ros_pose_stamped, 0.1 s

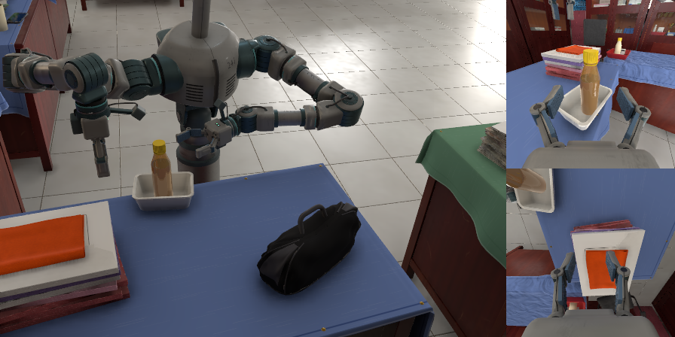R 479 -437 274, 0 0 -100, 98 -21 0, 52. L 320 -169 148, 19 -98 -5, -98 -19 -1, 88. Base. Camera 1418 -605 922, -70 42 -59, 49 87 3
right_pose: {position: {x: 0.4790, y: -0.4368, z: 0.2741}, orientation: {x: 0.777, y: 0.629, z: 0.001, w: 0.002}}
right_gripper: {position: 0.0522}
left_pose: {position: {x: 0.3200, y: -0.1693, z: 0.1483}, orientation: {x: 0.555, y: -0.463, z: 0.535, w: 0.437}}
left_gripper: {position: 0.0879}
base: {forward: 0.0000, left: 0.0000, turn_left: 0.000}

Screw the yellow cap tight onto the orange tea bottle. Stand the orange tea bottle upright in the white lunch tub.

right_pose: {position: {x: 0.4792, y: -0.4375, z: 0.2736}, orientation: {x: 0.777, y: 0.629, z: 0.001, w: 0.001}}
left_pose: {position: {x: 0.3186, y: -0.1654, z: 0.1520}, orientation: {x: 0.554, y: -0.464, z: 0.534, w: 0.438}}
base: {forward: 0.0001, left: -0.0001, turn_left: 0.000}
